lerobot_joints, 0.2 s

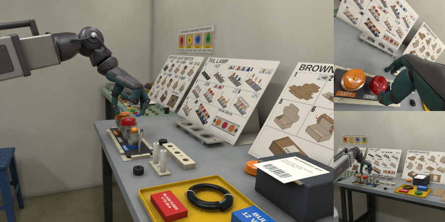R joints -33 102 55 -22 -71 37, 600 298 104, 1 0 -100, 100 -4 1, 60, tips 15 8 122, 24 83 123, 6 83 123, -8 29 69, -18 31 61. Torso joints 510. Base. Camera 638 -459 282, 10 97 -23, 100 -9 3
{"j1.pos": -33.1, "j2.pos": 102.3, "j3.pos": 55.1, "j4.pos": -21.7, "j5.pos": -71.5, "j6.pos": 36.8, "grip.pos": 65, "thumb_x.pos": 15.0, "thumb_y.pos": 7.9, "thumb_z.pos": 122.0, "index_x.pos": 23.9, "index_y.pos": 83.5, "index_z.pos": 123.2, "middle_x.pos": 6.0, "middle_y.pos": 83.1, "middle_z.pos": 122.9, "ring_x.pos": -8.4, "ring_y.pos": 28.8, "ring_z.pos": 69.4, "little_x.pos": -17.6, "little_y.pos": 30.7, "little_z.pos": 61.1, "t1.pos": 509.7, "forward.pos": 0.0, "left.pos": 0.0, "turn_left.pos": 0.0}

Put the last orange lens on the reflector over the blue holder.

{"j1.pos": -29.0, "j2.pos": 103.4, "j3.pos": 68.5, "j4.pos": -17.5, "j5.pos": -70.0, "j6.pos": 28.9, "grip.pos": 68, "thumb_x.pos": 15.0, "thumb_y.pos": 8.9, "thumb_z.pos": 122.1, "index_x.pos": 23.9, "index_y.pos": 86.8, "index_z.pos": 123.0, "middle_x.pos": 6.0, "middle_y.pos": 86.5, "middle_z.pos": 122.9, "ring_x.pos": -8.4, "ring_y.pos": 30.8, "ring_z.pos": 75.4, "little_x.pos": -17.6, "little_y.pos": 31.8, "little_z.pos": 68.1, "t1.pos": 509.6, "forward.pos": -0.2, "left.pos": 0.1, "turn_left.pos": 0.0}
